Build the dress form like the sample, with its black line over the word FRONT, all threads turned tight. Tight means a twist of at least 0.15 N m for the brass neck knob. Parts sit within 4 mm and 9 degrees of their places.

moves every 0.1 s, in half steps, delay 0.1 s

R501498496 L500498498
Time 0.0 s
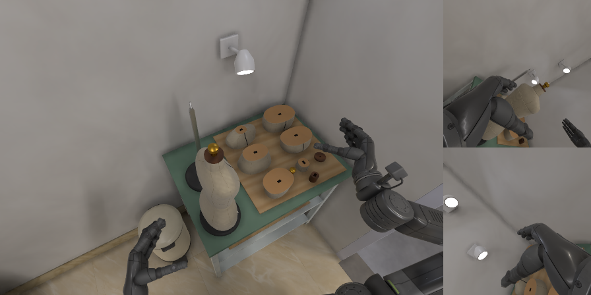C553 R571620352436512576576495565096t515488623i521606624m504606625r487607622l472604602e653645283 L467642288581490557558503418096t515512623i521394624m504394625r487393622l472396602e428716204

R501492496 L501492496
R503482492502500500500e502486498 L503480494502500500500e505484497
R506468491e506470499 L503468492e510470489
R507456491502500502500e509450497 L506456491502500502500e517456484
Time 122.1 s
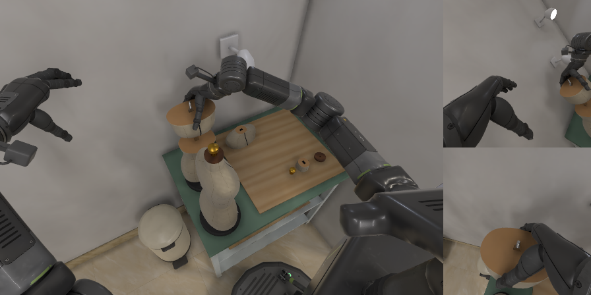C553 R472633385460586468460515590096t525483621i523602622m503604624r482602620l470618591e573625378 L420581339509582557488557419096t515512623i521394624m504394625r487393622l472396602e443610250

R502514498
R502516498
R502516498
R502514500
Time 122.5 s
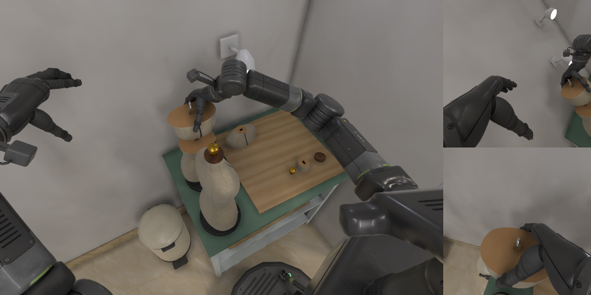C553 R472636385459586468460515590096t525483621i523602622m503604624r482602620l470618591e574627378 L420581339509582557488557419096t515512623i521394624m504394625r487393622l472396602e443610250

R502508500
hold
hold
hold
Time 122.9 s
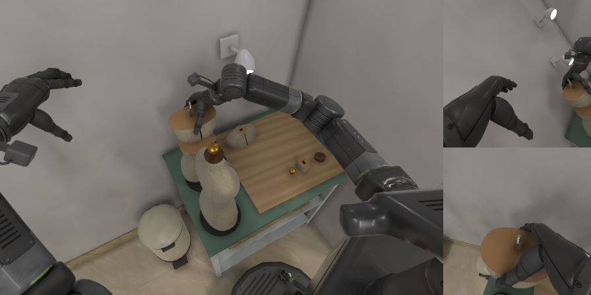C553 R472639385459586468460515590096t525483621i523602622m503604624r482602620l470618591e574628378 L420581339509582557488557419096t515512623i521394624m504394625r487393622l472396602e443610250

R502500500
R500504502
R500510502
R502514502
R502518502
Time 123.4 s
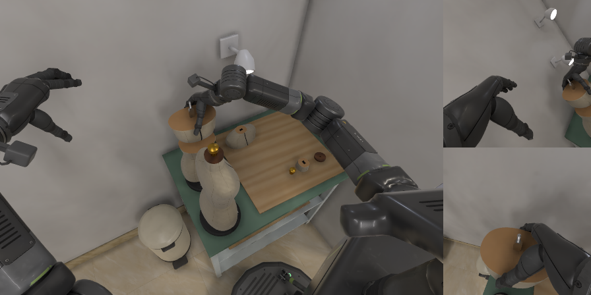C553 R472640385459586468460514590096t525483621i523602622m503604624r482602620l470618591e574629378 L420580339509582557488558419096t515512623i521394624m504394625r487393622l472396602e443610250

R500518502
R502518502
R502520502
R502520502
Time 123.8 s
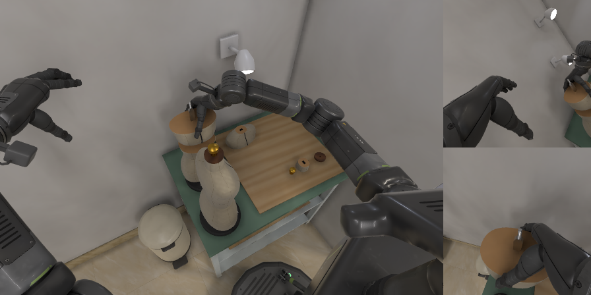C553 R472644385459586468460514590096t525483621i523602622m503604624r482602620l470618591e575631378 L420581339509582557488557419096t515512623i521394624m504394625r487393622l472396602e443610250

R500516502
R502510502
hold
hold
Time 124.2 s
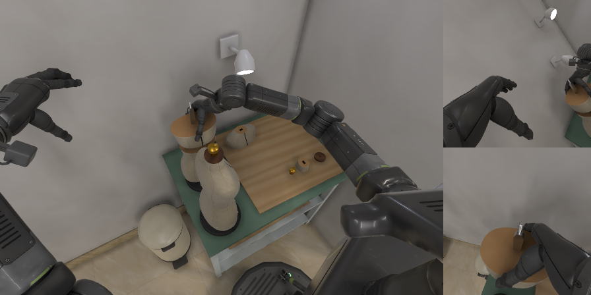C553 R472647385459586468460514590096t525483621i523602622m503604624r482602620l470618591e576633378 L420581339509582557488557419096t515512623i521394624m504394625r487393622l472396602e443610250

hold
R500506502
R500512502e504500500
R502518502
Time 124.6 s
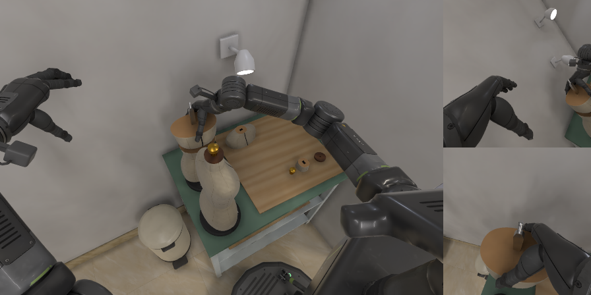C553 R472648385459586468460514590096t525483621i523602622m503604624r482602620l470618591e576633378 L420580339509582557488558419096t515512623i521394624m504394625r487393622l472396602e443610250

R502516504
R500518504
R500516502
R502518504
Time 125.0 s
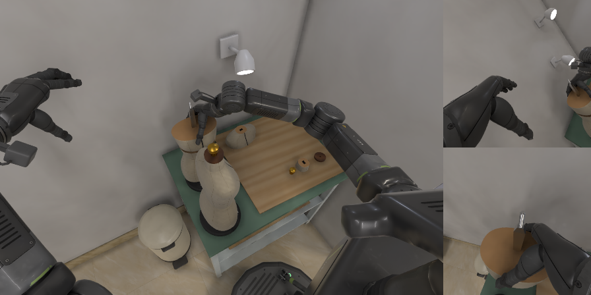C553 R472652385459586468460514590096t525483621i523602622m503604624r482602620l470618591e577634378 L420580339509582557488558419096t515512623i521394624m504394625r487393622l472396602e443610250

R502518504
hold
hold
hold
R500500502t497526506i500491502m500494501r501491501l501500500
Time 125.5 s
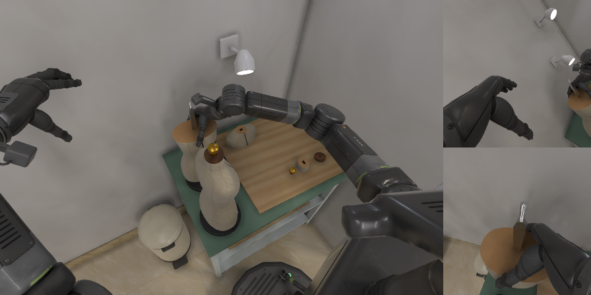C553 R472654385459586468460514590096t525483621i523602622m503604624r482602620l470618591e578636378 L420581339509582557488558419096t515512623i521394624m504394625r487393622l472396602e443610250

R500496502t499508503i500497501m500498501r500497501
Rt500500499i500501500m500501500r500501500l500500499
R504492502t500500499i500502500m500502500r500502500l500501499
R516472505t500500499i500503499m500503499r500502500l500502497
R533452510t501498499i500503500m500503500r499503500l500502498
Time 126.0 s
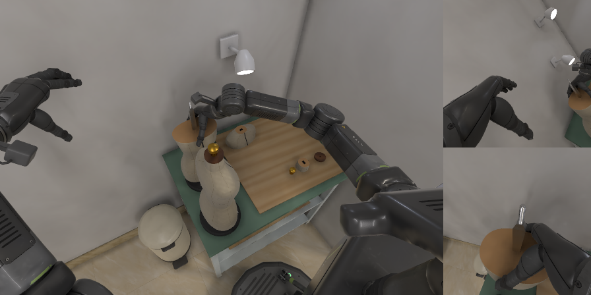C553 R473654386460586468460515590096t525481619i524603622m503605624r482603620l470619590e577635378 L420581339509582557488557419096t515512623i521394624m504394625r487393622l472396602e443610250

R559438518t499496497i500505500m500507498r500506500l499504496
R576444527500498500500t495492495i499511497m501510496r502509497l500504496
R577486543504494500500t495488492i498516491m501512493r502513494l500503496
R568538558506488500500t492489492i498514491m501510493r504514491l500502497e574514503
